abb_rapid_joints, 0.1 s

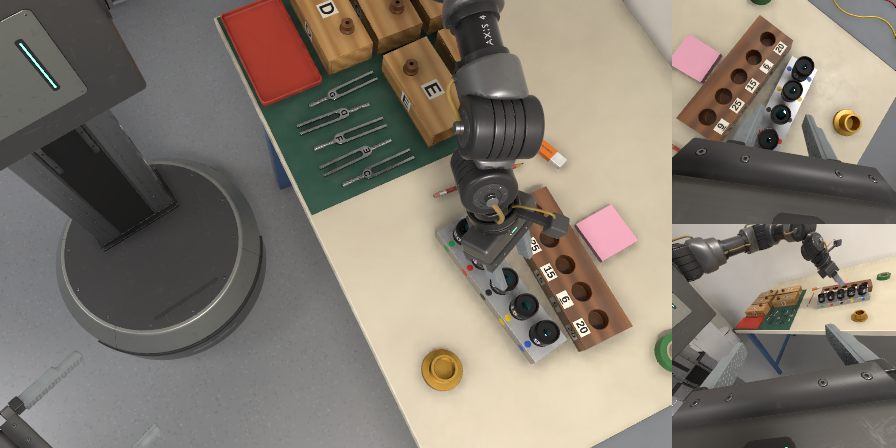R joints 66 36 -54 99 -59 37 -118, 488 -55 299, -28 92 -28, 96 26 -12, 110. L joints 82 61 -90 93 -60 -25 -50, 618 482 122, 49 12 -86, 24 -97 0, 54. Torso joints 746. Camera 658 132 1014, -26 18 -95, 57 82 0
T_ROB_R: MoveAbsJ [66.0,36.0,-53.7,98.8,-59.3,36.9,-117.8], vmax, fine, tool0;
T_ROB_R: g_MoveTo 110.0;
T_ROB_L: MoveAbsJ [82.0,60.6,-89.9,92.6,-60.2,-25.0,-50.4], vmax, fine, tool0;
T_ROB_L: g_MoveTo 53.9;
Set_torso [746.0];

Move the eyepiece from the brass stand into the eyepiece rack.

T_ROB_L: MoveAbsJ [84.7,63.7,-88.4,101.0,-66.7,-25.7,-44.2], vmax, fine, tool0;
